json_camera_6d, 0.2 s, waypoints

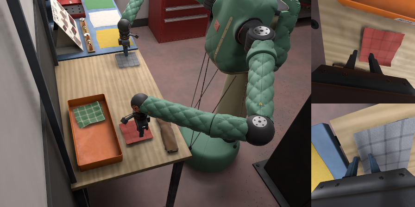R -212 -357 1924, -3 74 67, 28 65 -71, 31. L -78 142 1360, -5 69 72, -31 -70 65, 34. Base. Camera 2011, 5 -69 -72
{"right": {"position": [-0.212, -0.357, 1.924], "rotation": [0.958, -0.171, 0.229, 0.284, 0.646, -0.709], "gripper": 0.031}, "left": {"position": [-0.078, 0.142, 1.360], "rotation": [-0.949, 0.191, -0.251, -0.311, -0.697, 0.646], "gripper": 0.034}, "base": [0.000, 0.000, 0.000]}

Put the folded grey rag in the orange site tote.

{"right": {"position": [-0.213, -0.356, 1.925], "rotation": [0.959, -0.170, 0.228, 0.283, 0.651, -0.704], "gripper": 0.031}, "left": {"position": [-0.078, 0.142, 1.359], "rotation": [-0.949, 0.197, -0.244, -0.310, -0.703, 0.639], "gripper": 0.034}, "base": [0.000, 0.000, 0.000]}
